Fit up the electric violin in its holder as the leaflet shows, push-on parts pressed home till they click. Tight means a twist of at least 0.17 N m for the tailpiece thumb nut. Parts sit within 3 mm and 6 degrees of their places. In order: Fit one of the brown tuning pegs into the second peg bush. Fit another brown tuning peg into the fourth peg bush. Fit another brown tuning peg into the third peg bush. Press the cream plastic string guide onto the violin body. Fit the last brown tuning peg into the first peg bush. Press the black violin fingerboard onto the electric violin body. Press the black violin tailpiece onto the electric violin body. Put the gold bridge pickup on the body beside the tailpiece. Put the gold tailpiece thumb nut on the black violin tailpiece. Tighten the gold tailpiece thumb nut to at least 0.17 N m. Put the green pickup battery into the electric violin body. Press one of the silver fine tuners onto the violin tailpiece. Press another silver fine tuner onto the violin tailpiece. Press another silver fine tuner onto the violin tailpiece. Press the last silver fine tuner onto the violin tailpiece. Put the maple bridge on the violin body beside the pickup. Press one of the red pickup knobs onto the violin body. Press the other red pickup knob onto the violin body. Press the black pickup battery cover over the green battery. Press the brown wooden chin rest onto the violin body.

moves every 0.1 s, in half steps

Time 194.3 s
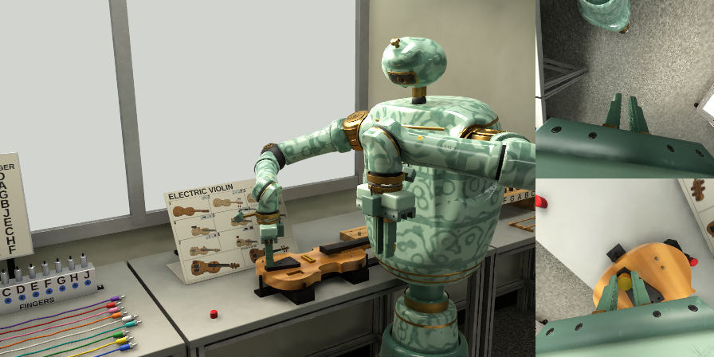C513 R492644605500600499506501600023e499579676 L549591484500600500553500415013e617547462

R504498501502610500500
R504498499502610500500
R504498499502610500500
R504498499502610500500
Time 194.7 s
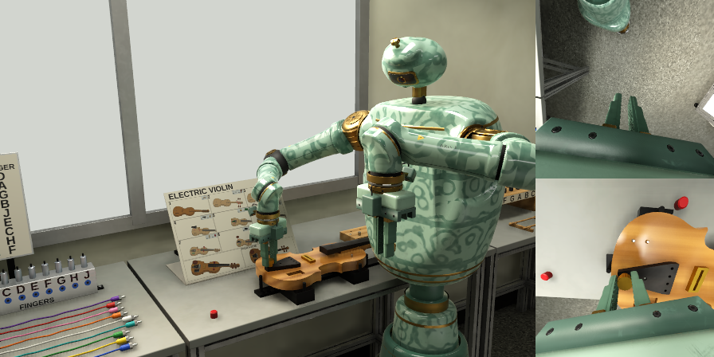C513 R492644605499600500577501564023e502584676 L549591484500600500553500415013e617547462

R504498499500608500500
R504498499500610500500
R502498498500610500500
R502498498500592500500
